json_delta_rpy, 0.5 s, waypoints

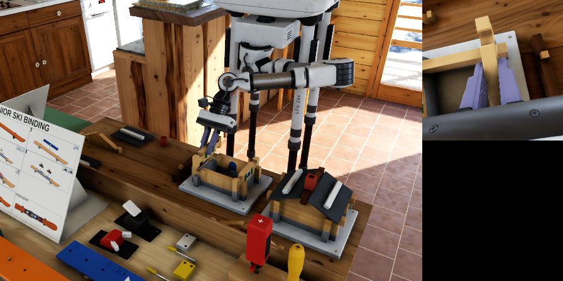R 692 25 104, 62 -3 -79, -5 -100 0, 15. Base. Camera 1568 524 750, -75 -41 -52, -48 88 0

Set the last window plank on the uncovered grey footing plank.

{"arm": {"position": {"x": 0.5, "y": 1.4, "z": -6.7}, "rotation": {"roll": -0.2, "pitch": 0.2, "yaw": 0.3}, "grip": 0.00}}
